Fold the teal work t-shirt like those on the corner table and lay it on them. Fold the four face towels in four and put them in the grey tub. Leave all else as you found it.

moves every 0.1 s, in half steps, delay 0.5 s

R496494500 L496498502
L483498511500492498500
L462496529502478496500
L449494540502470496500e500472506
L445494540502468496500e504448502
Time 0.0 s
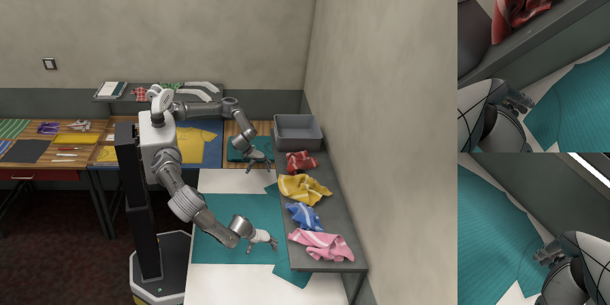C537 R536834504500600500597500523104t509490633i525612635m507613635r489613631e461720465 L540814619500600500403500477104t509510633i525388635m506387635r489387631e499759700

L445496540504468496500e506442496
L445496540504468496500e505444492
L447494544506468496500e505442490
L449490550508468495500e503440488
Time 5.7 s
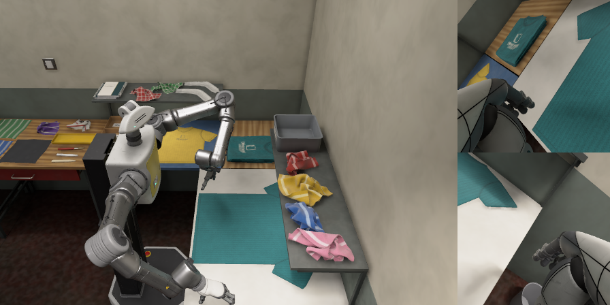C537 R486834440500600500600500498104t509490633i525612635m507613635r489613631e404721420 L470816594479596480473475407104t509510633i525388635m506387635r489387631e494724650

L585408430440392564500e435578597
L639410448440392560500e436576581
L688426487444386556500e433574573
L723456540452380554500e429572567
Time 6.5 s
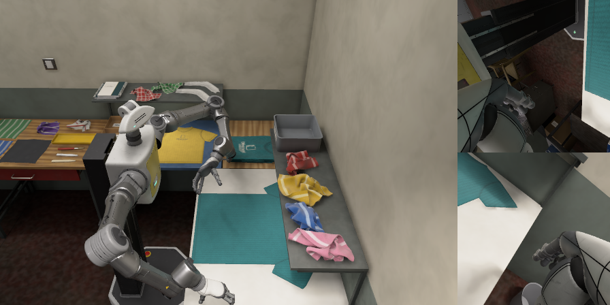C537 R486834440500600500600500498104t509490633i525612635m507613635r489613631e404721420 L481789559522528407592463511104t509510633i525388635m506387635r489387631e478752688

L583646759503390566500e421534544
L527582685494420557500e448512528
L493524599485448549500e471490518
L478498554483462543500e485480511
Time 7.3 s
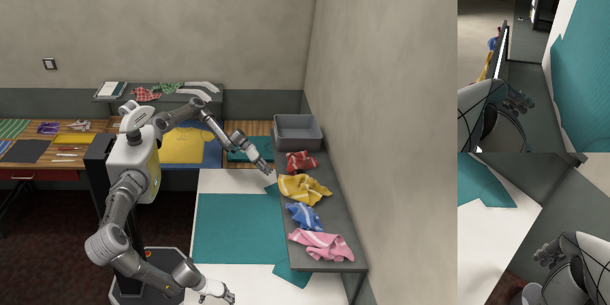C537 R486834440500600500600500498104t509490633i525612635m507613635r489613631e404721420 L550817632569572504478515596104t509510633i525388635m506387635r489387631e448767712

L440494554488478535500e461464517
L443492540490482533500e467468514
L446488530492486529500e473472510
L451488522492490525500e476476508
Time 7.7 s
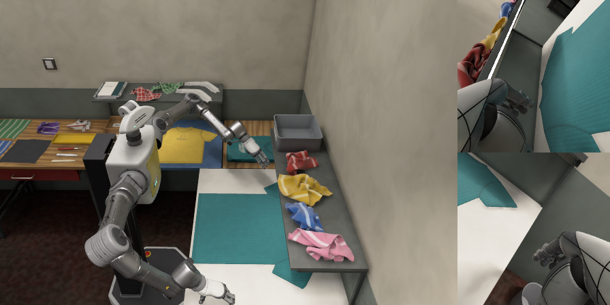C537 R486834440500600500600500498104t509490633i525612635m507613635r489613631e404721420 L542817646541591508451515586104t509510633i525388635m506387635r489387631e442761716

L459488517493492521500e482478505
L465492513495494516500e486484503
L474492506497496512500
L484494503497498508500
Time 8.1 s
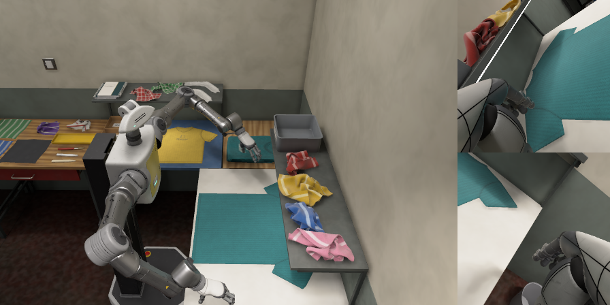C537 R486834440500600500600500498104t509490633i525612635m507613635r489613631e404721420 L528817657516599505436507576104t509510633i525388635m506387635r489387631e433753720

hold
hold
hold
hold
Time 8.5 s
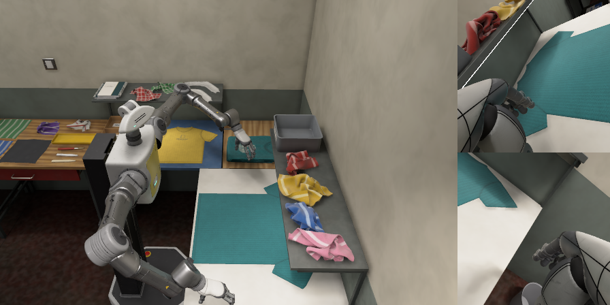C537 R486834440500600500600500498104t509490633i525612635m507613635r489613631e404721420 L519815660502600501431501572104t509510633i525388635m506387635r489387631e428748722

hold
L498498498
hold
hold
hold
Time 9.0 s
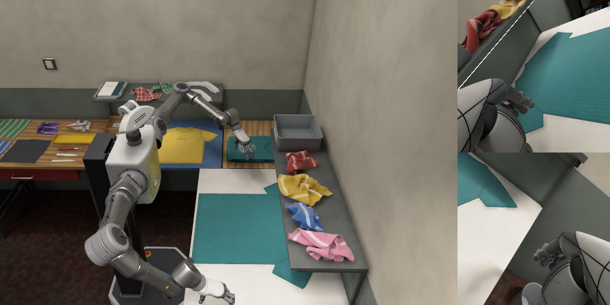C537 R486834440500600500600500498104t509490633i525612635m507613635r489613631e404721420 L518815660500600500430500572104t509510633i525388635m506387635r489387631e427747722

hold
R498494498500502498500
R500492494502504496500
R503492492502504494500
R503492488502506494500
R505490488503508492500
R509490489503510490500e467534486
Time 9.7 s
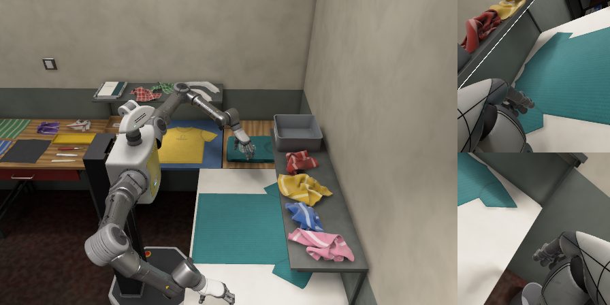C537 R486834440500600500600500498104t509490633i525612635m507613635r489613631e404721420 L518814660500600500430500572104t509510633i525388635m506387635r489387631e427747722

R509492489505512488500e463544487
R510496495507512487500e465552486
R512502499509512487500e465562486
R519506511511512487500e473574488
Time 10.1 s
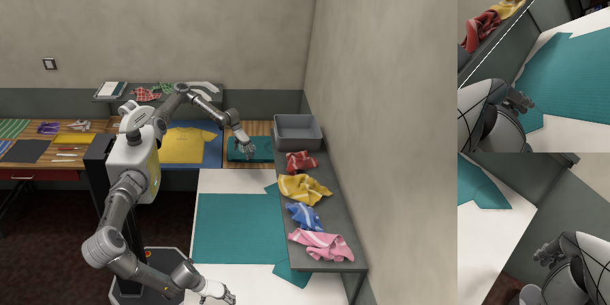C537 R487833438503600501600497495104t509490633i525612635m507613635r489613631e401723419 L518814660500600500430500572104t509510633i525388635m506387635r489387631e427747722

R524514522513510489500e479584489
R531520538515508489500e491594493
R538524555517504491500e502606498
R546526577520502493500e516612503
